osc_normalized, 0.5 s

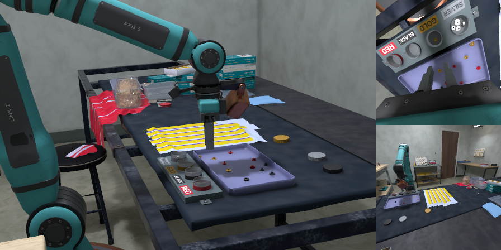R 453 -79 84, 0 0 -100, 33 95 0, 26. Camera -7 -1170 464, 33 90 -27, 93 -36 -5

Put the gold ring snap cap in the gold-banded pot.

[0.163, -0.072, -0.250, -0.011, 0.002, 0.272, 0.53]
